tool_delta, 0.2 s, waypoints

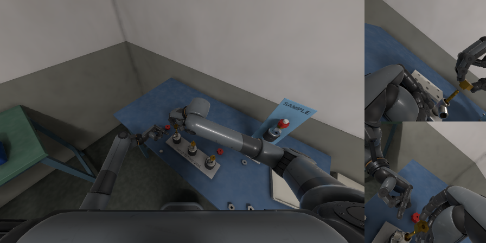R -30 522 381, -3 100 1, -72 -3 70, 16, tips 16 31 123, 25 66 124, 6 61 124, -14 43 56. L -93 602 376, 96 25 -13, -13 -1 -99, 0, tips 23 -44 81, 24 -48 124, 6 -44 75, -13 -40 67. Base. Head 0 52. Camera 695, 0 79 62, 100 0 0

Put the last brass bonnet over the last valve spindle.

R500501507499501501485t502515496i500493498m500491496r500500500 L500500500t500500499i500500500m500500500r500500500 B500500500
